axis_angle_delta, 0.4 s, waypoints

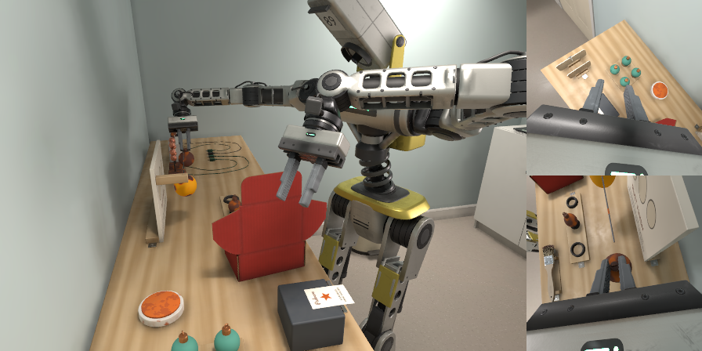R 358 -596 199, 25 55 -80, 91 -42 0, 16. L 531 203 331, 62 17 -77, 26 -97 0, 36. Base. Camera 909 612 585, -56 -74 -36, -79 61 -1

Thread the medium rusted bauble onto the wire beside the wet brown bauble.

right position: 1.5 1.7 0.2; rotation: -0.87 -0.12 -0.48 0.4; gripper: 0.0
left position: 0.0 0.0 0.0
base: 0.0 0.0 0.0
